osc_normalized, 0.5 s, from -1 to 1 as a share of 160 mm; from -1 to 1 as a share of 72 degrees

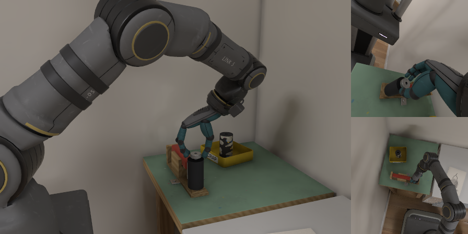R 422 176 100, 0 0 -100, -82 57 0, 29, tips 12 19 104, 20 60 105, 5 60 105. Base. Camera 166 -474 388, 30 91 -28, 95 -31 -2

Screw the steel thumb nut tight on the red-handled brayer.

[0.001, -0.002, 0.004, 0.000, 0.000, 0.000, 0.55, 0.003, 0.012, 0.001, 0.000, -0.051, 0.001, 0.000, -0.030, 0.002, 0.000, 0.000, 0.000]
